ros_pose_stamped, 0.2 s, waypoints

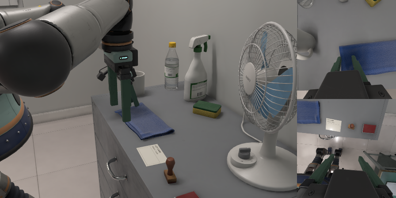R 365 -250 225, -1 0 -100, 1 -100 0, 80. L 542 151 43, 31 2 -95, 5 -100 0, 33. Camera 193 -833 513, 35 84 -40, 92 -39 -1
right_pose: {position: {x: 0.3652, y: -0.2499, z: 0.2246}, orientation: {x: 1.000, y: 0.003, z: -0.004, w: 0.000}}
right_gripper: {position: 0.0798}
left_pose: {position: {x: 0.5423, y: 0.1508, z: 0.0433}, orientation: {x: -0.988, y: -0.023, z: -0.155, w: 0.005}}
left_gripper: {position: 0.0334}

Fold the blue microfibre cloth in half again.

right_pose: {position: {x: 0.3653, y: -0.2498, z: 0.2242}, orientation: {x: 1.000, y: 0.003, z: -0.004, w: 0.001}}
left_pose: {position: {x: 0.5422, y: 0.1493, z: 0.0423}, orientation: {x: -0.988, y: -0.023, z: -0.155, w: 0.005}}
